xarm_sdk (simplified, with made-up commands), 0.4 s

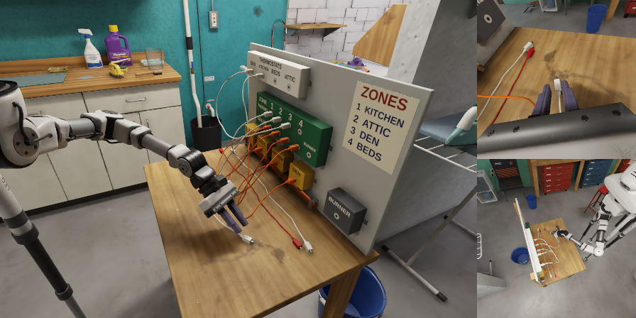R 708 -140 47, 39 -65 -66, -86 -51 0, 22. Base. Camera 494 -615 585, 34 78 -52, 91 -40 0
arm.set_servo_cartesian([708.2, -140.0, 47.4, 179.9, -48.9, -59.0])
arm.set_gripper_position(170)
base.move(0.0, 0.0, 0.0)

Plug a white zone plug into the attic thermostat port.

arm.set_servo_cartesian([718.2, -155.9, 16.5, 179.9, -48.9, -60.0])
